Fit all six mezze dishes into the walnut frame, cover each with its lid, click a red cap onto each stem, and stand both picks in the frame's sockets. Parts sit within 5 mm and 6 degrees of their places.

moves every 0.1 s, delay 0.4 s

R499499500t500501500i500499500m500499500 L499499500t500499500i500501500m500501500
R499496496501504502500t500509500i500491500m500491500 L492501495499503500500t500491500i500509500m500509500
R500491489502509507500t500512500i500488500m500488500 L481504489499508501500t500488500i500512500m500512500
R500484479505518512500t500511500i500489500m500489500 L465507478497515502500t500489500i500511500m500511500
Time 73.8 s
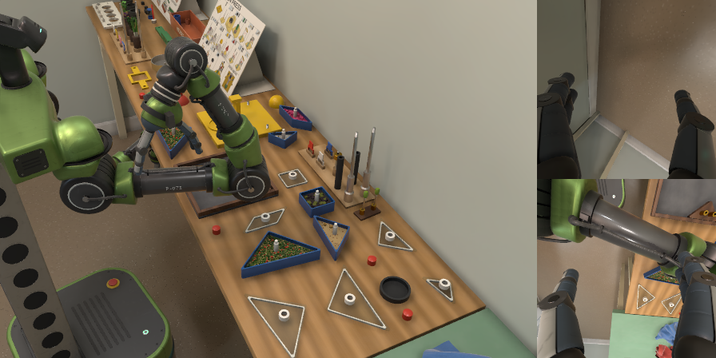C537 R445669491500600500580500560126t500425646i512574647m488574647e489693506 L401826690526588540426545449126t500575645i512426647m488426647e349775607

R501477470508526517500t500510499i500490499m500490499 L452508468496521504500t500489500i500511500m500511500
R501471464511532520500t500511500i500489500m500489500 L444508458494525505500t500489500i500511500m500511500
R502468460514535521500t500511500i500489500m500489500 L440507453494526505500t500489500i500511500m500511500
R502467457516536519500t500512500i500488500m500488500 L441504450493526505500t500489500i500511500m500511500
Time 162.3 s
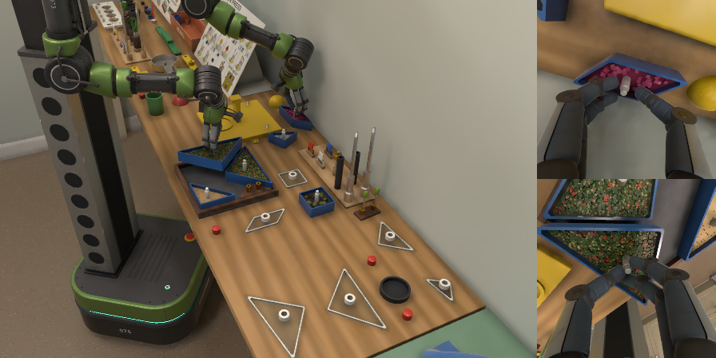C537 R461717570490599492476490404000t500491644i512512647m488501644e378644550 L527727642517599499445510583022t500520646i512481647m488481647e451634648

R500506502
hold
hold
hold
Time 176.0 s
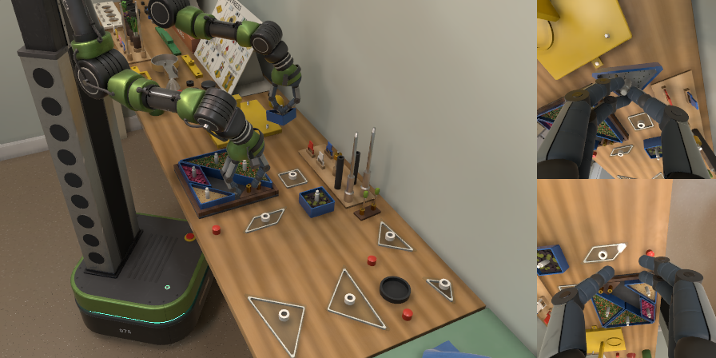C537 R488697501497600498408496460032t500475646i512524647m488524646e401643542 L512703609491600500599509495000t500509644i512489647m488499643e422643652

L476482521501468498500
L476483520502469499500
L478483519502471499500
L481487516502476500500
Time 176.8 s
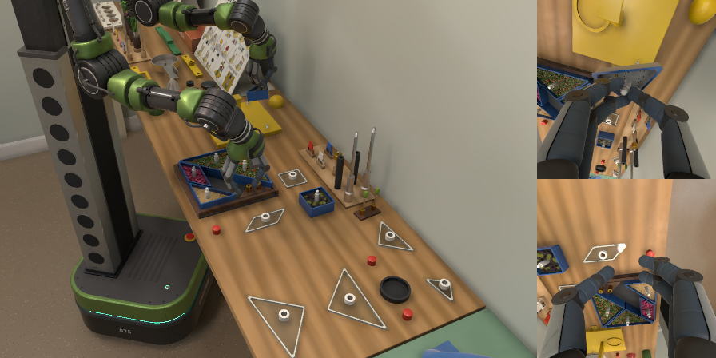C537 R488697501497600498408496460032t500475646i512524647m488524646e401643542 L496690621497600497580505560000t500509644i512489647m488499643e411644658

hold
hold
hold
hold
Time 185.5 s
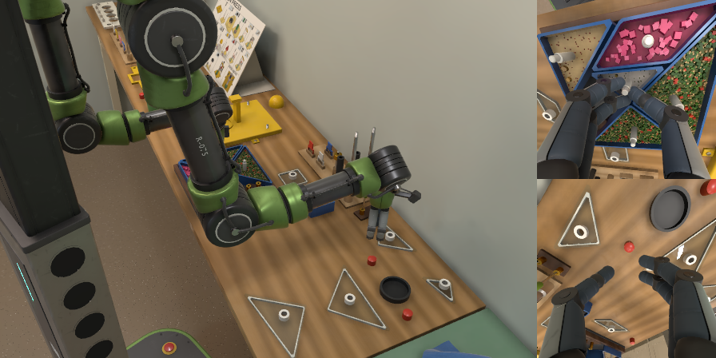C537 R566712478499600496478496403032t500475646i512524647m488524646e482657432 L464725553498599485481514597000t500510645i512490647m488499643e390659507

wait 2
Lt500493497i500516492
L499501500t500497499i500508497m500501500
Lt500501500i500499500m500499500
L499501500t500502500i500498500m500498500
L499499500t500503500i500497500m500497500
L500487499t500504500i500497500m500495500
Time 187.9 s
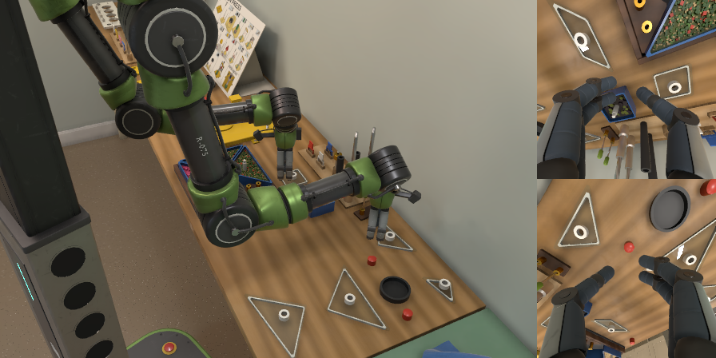C537 R566712478500600496478496403032t500475646i512524647m488524646e482657432 L520715535502599488510511599026t500522645i512479646m488479646e434649513

hold
hold
hold
hold
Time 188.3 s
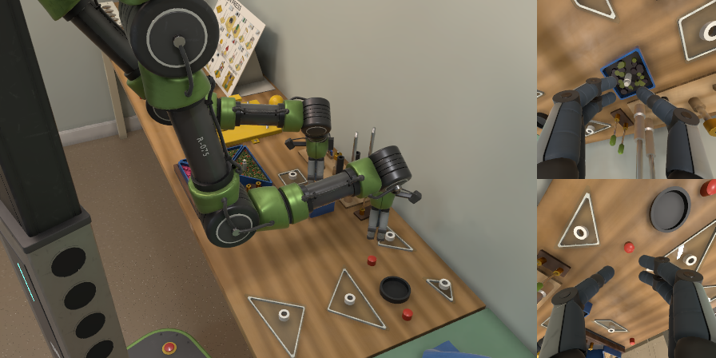C537 R567712478499600496478496403032t500475646i512524647m488524646e481657432 L537718530504599488518511598026t500522645i512479646m488479646e447642512

R500499497500493500500t500496500i500504500m500504500 L498507501t500497500i500504500m500503500
R502499493500485500500 L498514501t500496500i500505500m500504500
R504500489500475500500i500503500 L498517501501500499500
R505500486500468500500m500502500 L498515501t500496500i500505500m500504500
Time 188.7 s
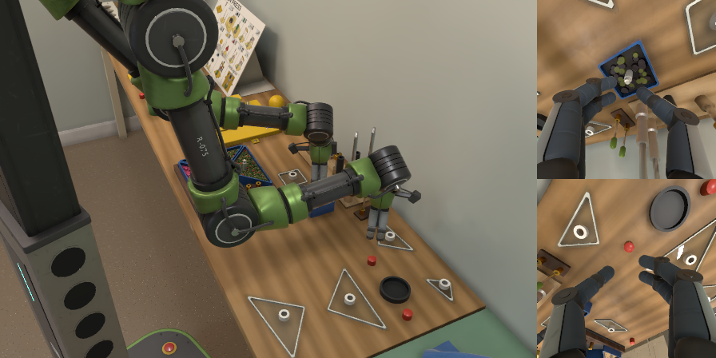C537 R566712478499600496478496403032t500475646i512524647m488524646e481657432 L538720529505599488519511598026t500522645i512479646m488479646e449640512

R506500484500463500500 L498510500t500496500i500505500m500504500
R507499484500461500500 L498504500500500500500i500505500
R509500484500460500500 Lt500496500i500505500m500504500
R512500486500460499500 Lt500496501i500499500m500504501
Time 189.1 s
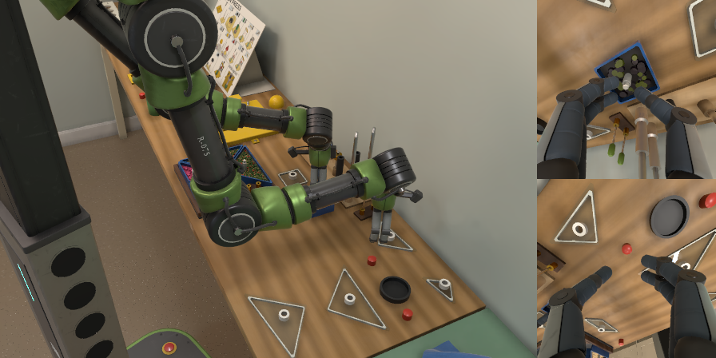C537 R567712476500600496492496400039t500472646i512528647m488527646e484657432 L538724529505599488519511598019t500519645i512483647m488482646e450639513

R520501489500460495500
R527501492500461491500 Lt500496500i500498500m500504500
R532502494499462488500 Lt500501500m500506500
R534502494498462487500 Lm500506500
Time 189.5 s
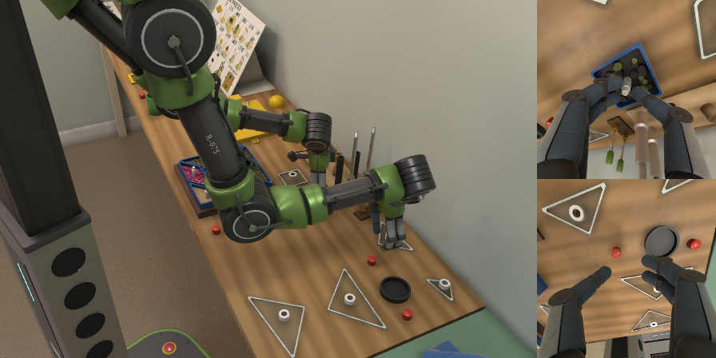C537 R570713470502600497542496409040t500471646i512528647m488528646e494654433 L538727529505599489519510598010t500514645i512488647m488487646e451638513

R531503494496462488500 Lm500505500
R527503494495462489500 L498497500t500494498i500504499m500502498
R521502494493462491500 L499495500t500488496i500508498m500504497
R517501494493461492500 L499491500t500497500i500503500m500501500
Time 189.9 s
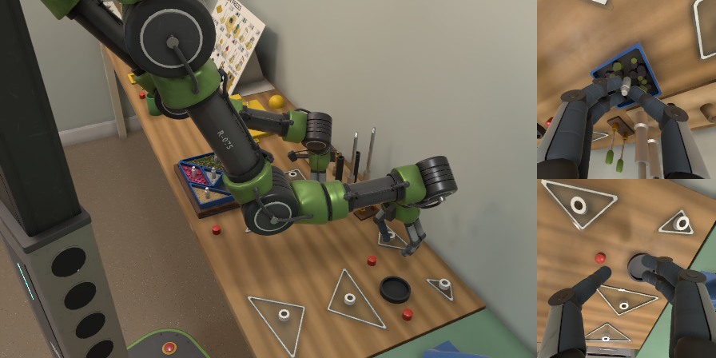C537 R580714467513599500578490438040t500471646i512528647m488528646e503651435 L538727530505599489519510598006t500512646i512486647m488492647e451638513

R514500493492461494500 L499481500t500499500i500503499m500501501
R511500493492461495500 L498469500t500496498i500508497m500504499
R509499493491461497500 L496454501500501500500t500490495i500512495m500508497
R507499492491461498500 L491445502500503500500t500490494m500507496
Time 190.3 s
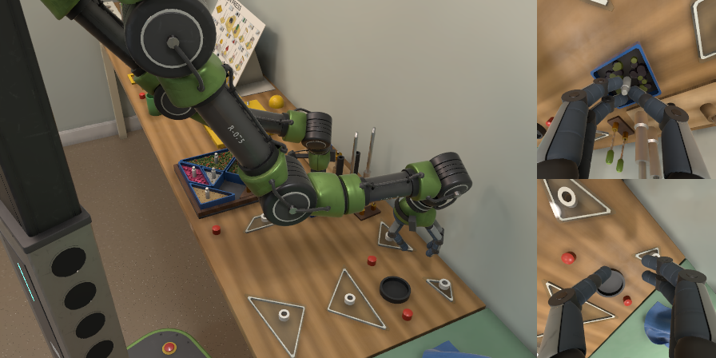C537 R590715464525597503595476479040t500471646i512528647m488528646e510647438 L538726529505599489519510598000t500509645i512486647m488496645e450639512

R505498492490461500500 L477452505499507501500t500489495i500512495m500507497
R502498492490461502500 L460466508499513501500t500490496
R499497492490461504500 L442483512499518502500t500491496i500513495m500505498
R495496491490461506500 L431493515499522502500
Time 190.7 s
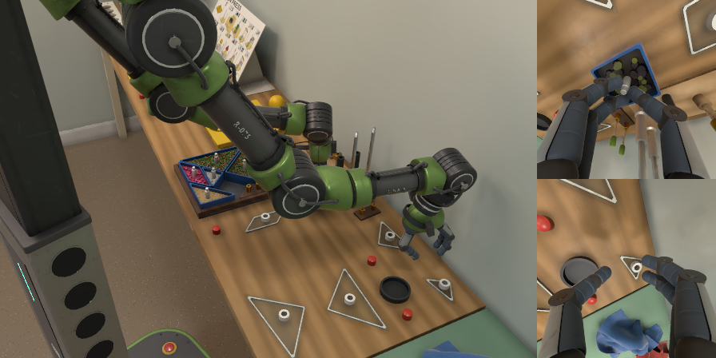C537 R595716462528596507592472526040t500471646i512528647m488528646e513645440 L537715530505599489520510598000t500508645i512487647m488499645e445643512

R491496489491462508500 L425498517499524502500
R489495489491462509500 L424500516499524502500
R490496489492462509500 L424500516499524502500
R493497491494461508500 L426501515499524502500
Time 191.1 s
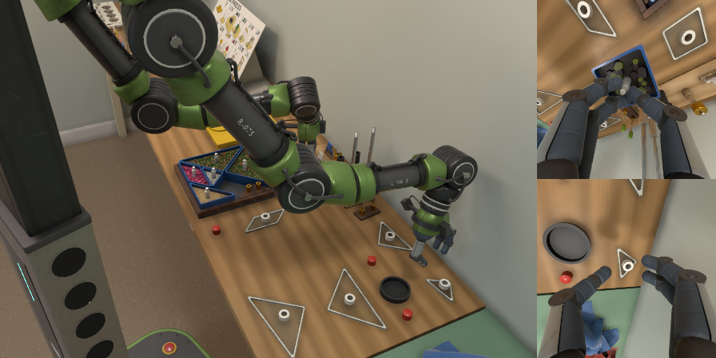C537 R596715459522597508574478564040t500471646i512528647m488528646e514644441 L527704532503599488531511594000t500508644i512487647m488500644e433650513

R500498493496461505500 L431505515500523502500
R506499495497460502500 L439511513500520501500
R511499497498460500500 L457519509500514501500
R513500498499460500500 L474523505500508501500
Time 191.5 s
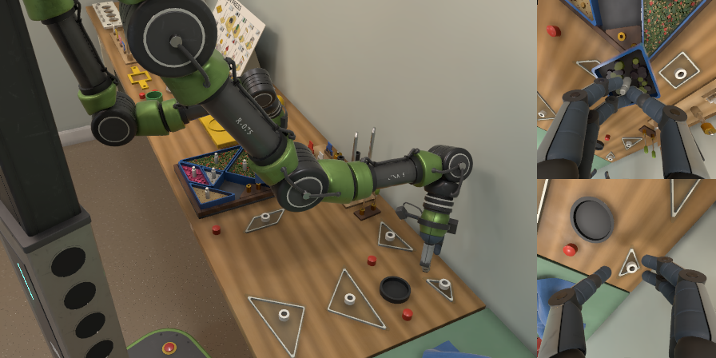C537 R593714455508600505534493594040t500471646i512528647m488528646e513645442 L498704538496599487559513580000t500508644i512487647m488500644e403658511

R515500499500460499500 L489518502
R516500500500460499500
R515500501500460499500
R515501501500460499500
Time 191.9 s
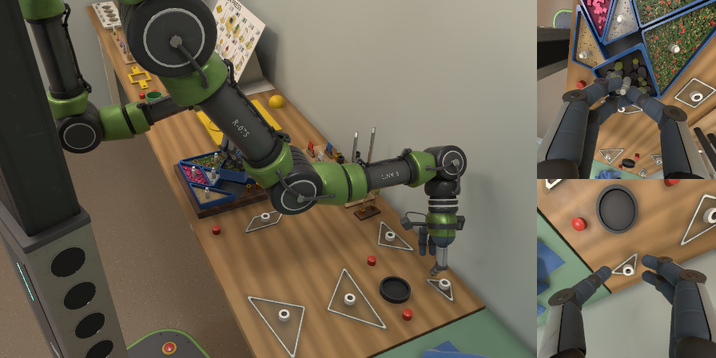C537 R595714454502600504487496599040t500471646i512528647m488528646e510647441 L479708542492599488575514565000t500508644i512487647m488500644e389659507

R515503501501460499500
R515507501501461499500
R513520501501468499500
R510532501500476498500
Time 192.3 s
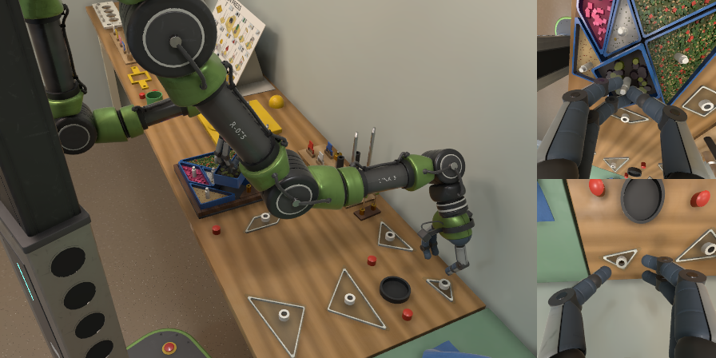C537 R600715454500600504447496585040t500471646i512528647m488528646e509647440 L477712543491599488576514564000t500508644i512487647m488500644e388659507

R505537501500486499500
R501533501500493499500
R499520500
R498509500
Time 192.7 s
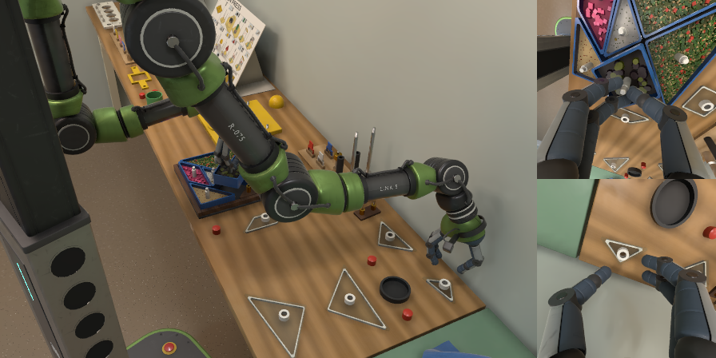C537 R606719454498600505413496550040t500471646i512528647m488528646e510647438 L477712543491599488576514564000t500508644i512487647m488500644e388659507

hold
hold
Lt500492497i500514494
hold
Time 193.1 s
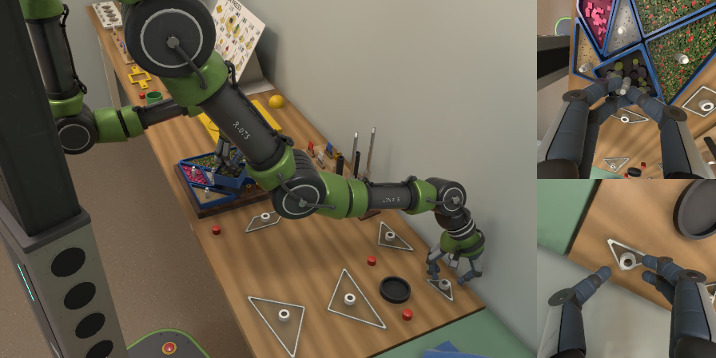C537 R607729455498600504409496541040t500471646i512528647m488528646e513646439 L477712543491599488576514564000t500508644i512487647m488500644e388659507

hold
R499503499t500502500i500498500m500499500 L499501500499502500500
R498507499501500500500t500506499i500495499m500496500 L499502500498503500500
R498510499t500502500i500498500m500499500 L499505500498503500500
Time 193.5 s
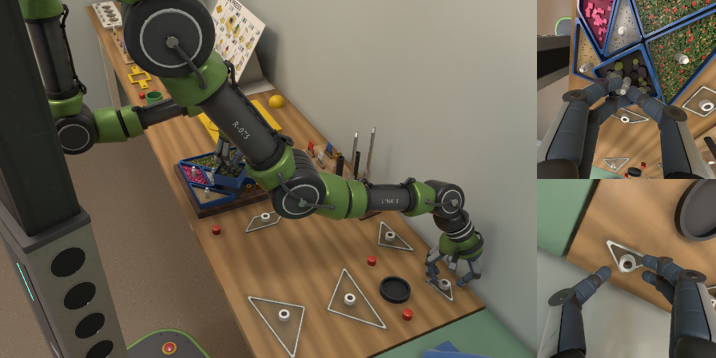C537 R607730455498600504409497541040t500471646i512528647m488528646e512646439 L477712543491599488576514564000t500508644i512487647m488501644e388659507

R499509499t500506498i500495499m500495499 L499508500
R499506499t500499500i500501500m500500501 L499511500
Rt500499500i500499500m500499500 L499512500
Rt500498501i500501500 L498512500
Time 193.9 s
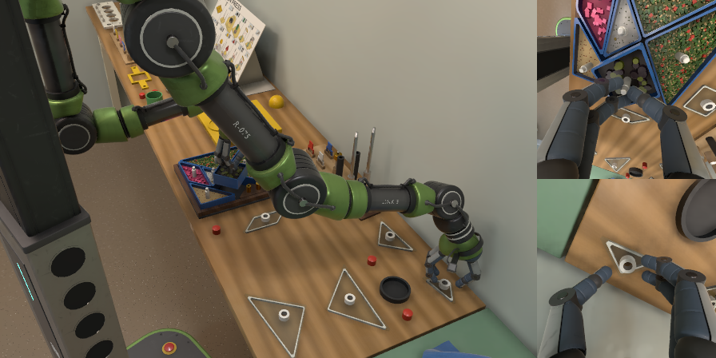C537 R607731454498600505409496542034t500474645i512525646m488526646e513645439 L477713543491599487577515562000t500509645i512488647m488501644e388659507

L497511501500500500500
L497512501
L498513500
L500512500
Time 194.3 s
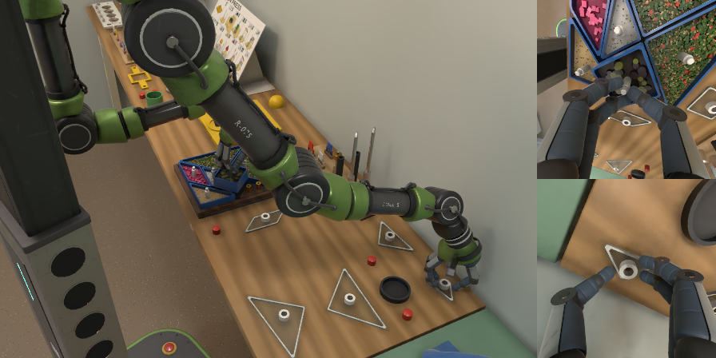C537 R607734454498600505409496541032t500475645i512524646m488525647e514645439 L477716543491599486578516561000t500509645i512488647m488501644e388659507

L500511499
L500509500
L499507500
hold
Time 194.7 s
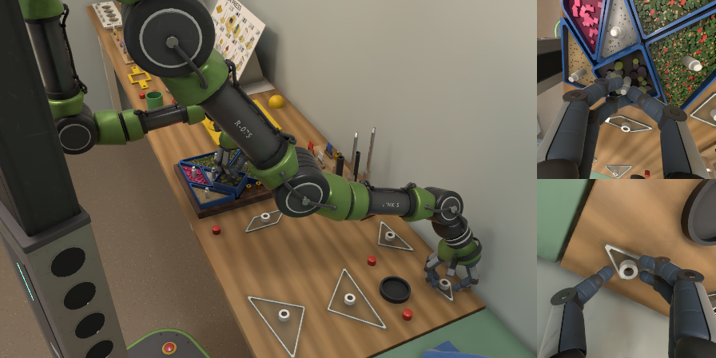C537 R607734454498600505409496541033t500474645i512524646m488524646e514645439 L477721543490599486578516561000t500509645i512488647m488501644e388659507

hold
hold
Rt500505500i500496500m500496500 Lt500495498i500507497m500502499
L499500500t500499500i500501500m500501500
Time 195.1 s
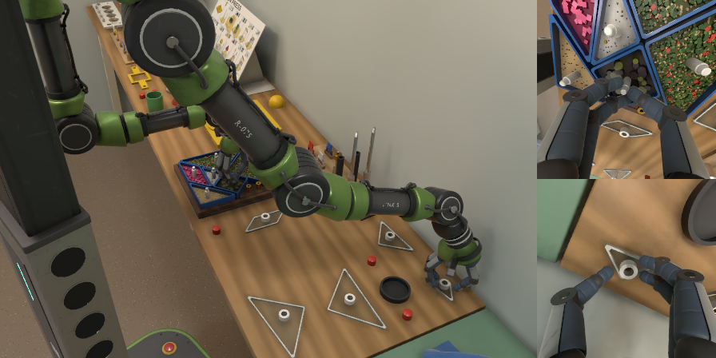C537 R607734454498600505409496541033t500474645i512525646m488524646e514645439 L477725543490599486578516561000t500509645i512488647m488501644e389659507

Rt500505500i500496500m500496500 Lt500502500i500498500m500498500
Rt500505500i500496500m500496500 L499498500t500503500i500497500m500497500
Rt500505500i500496500m500496500 L499487499t500504500i500497500m500496500
Rt500505500i500496500m500496500 L502473500500498500500t500509500i500493500m500487501
Rt500499500i500496500m500495500 L512458502500493500500t500513500i500488499m500480501
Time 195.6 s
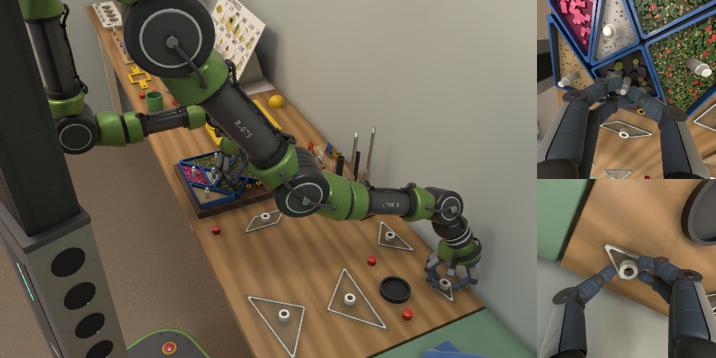C537 R607734454498600505409496541026t500478645i512522646m488521646e514645439 L477725543491599486578516561000t500509645i512486647m488500645e389659507

Rt500503499i500498500m500498500 L525448505501486499500i500492499m500482501
R499498500t500508497i500495498m500495498 L540446507502479499500i500496499m500487501
R500495500t500514494i500493497m500493497 L550449509503474499500
R500485500t500514495i500492497 L556452510503471500500
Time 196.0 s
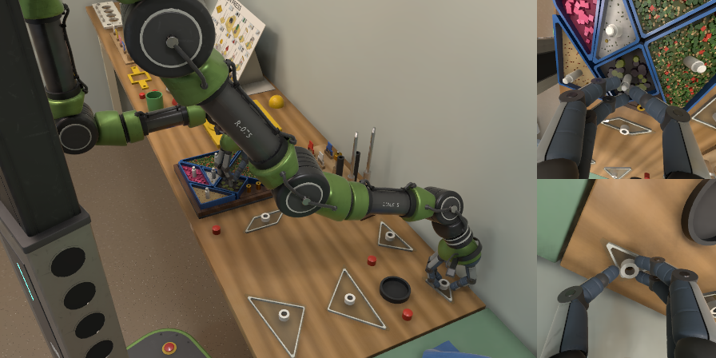C537 R607734454498600505409496541020t500482646i512519647m488518647e514645439 L478719543491599486577516562011t500516645i512482647m488493645e390659507

R499473501t500509496 L557453510503470500500i500500501
R496456501t500506499m500496499 L557452510503469500500
R491446504500501500500m500495499 L556452510504469500500
R479451512500503500500t500507498i500492497m500494498 L557452511504469500500i500501500
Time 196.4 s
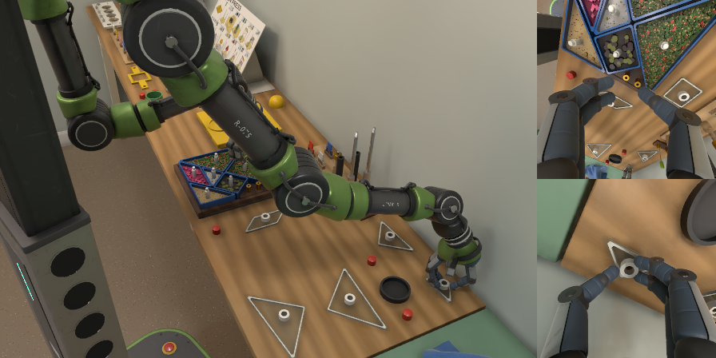C537 R607733454498600505409496541014t500485644i512517646m488515646e513645438 L492702545495599487559513579031t500524645i512476646m488477646e405658513

R465465523500505500500t500509497i500491497 L557452511504469500500
R450482533500506501500t500510496i500490497m500493498 L557452511503469501500
R441492539500507501500 L557452510503470501500
R436498542500506501500t500511496i500490497m500492498 L555453510503471501500
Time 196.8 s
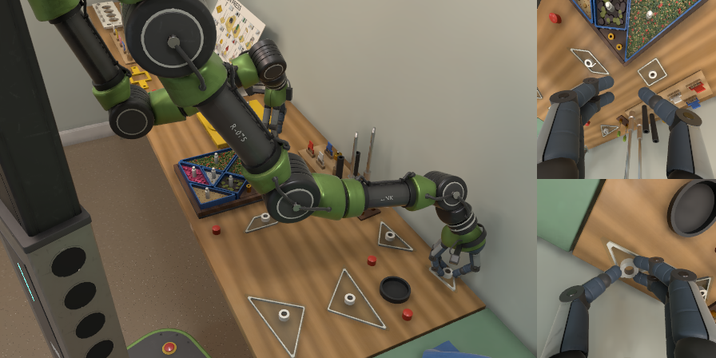C537 R606719455499600505409497542014t500485645i512517646m488515646e507649437 L512686549500599490527510596031t500524645i512475647m488477646e430651518

R434499543500506501500m500492497 L552456509503472501500
R434499543500505501500 L542463507502477501500
R434500543500505500500 L531472505502483501500
R434500544 L516484503
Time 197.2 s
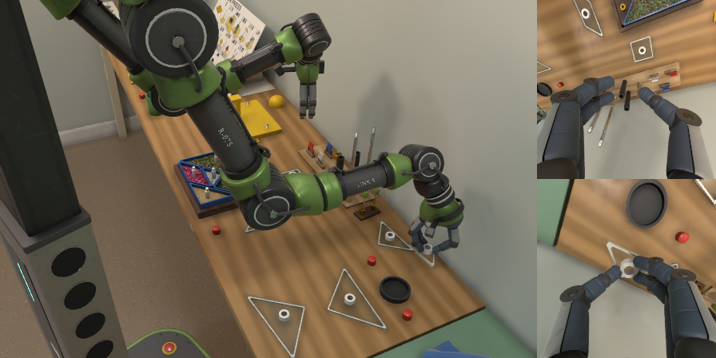C537 R590712466499600505413497549013t500486645i512517646m488515646e493654438 L533670553502600493490507599031t500524645i512476647m488477646e455634522

R433500544500503501500 L506492502500496500500
R434499544
R434500544
R434500544
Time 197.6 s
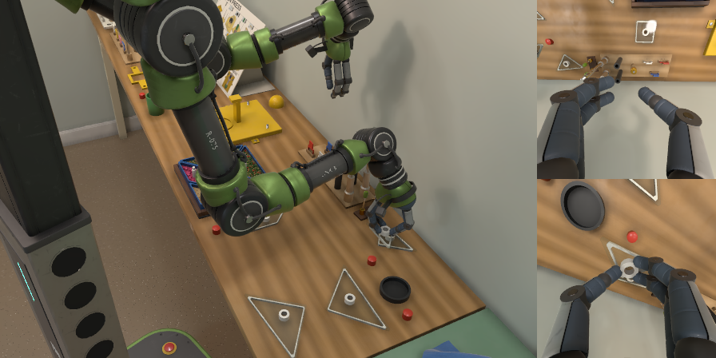C537 R568712481500600505416497554013t500486645i512517646m488515646e481657437 L547658555501600497464504593031t500524645i512476647m488477646e470616524

R434500543
R434500544
R434500544500499501500
R434500544
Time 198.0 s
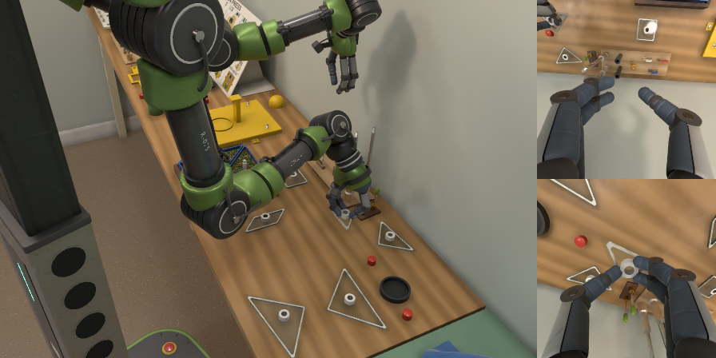C537 R546712496499600505417497555013t500486645i512517646m488515646e474658437 L548657556501600496463504593031t500524645i512476647m488477646e470615524

R434499544
R434500543500499501500
R435499544t500510496i500489496
R435500544
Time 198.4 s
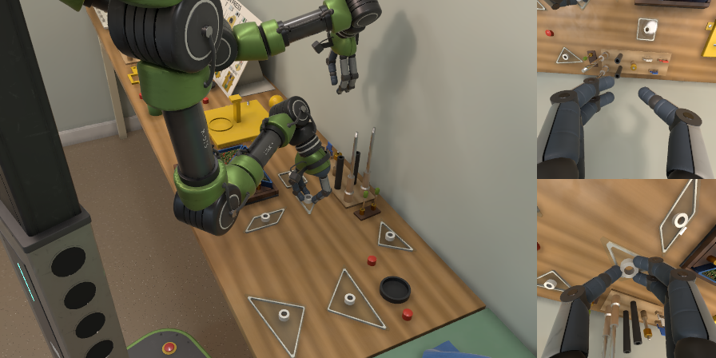C537 R523712511499600505417497555013t500486645i512517646m488515646e472658440 L548657556501600496463504593031t500524645i512476647m488477646e470615524

R435500544
R435500545501501501500
R436500545501502501500
R437501544502503501500
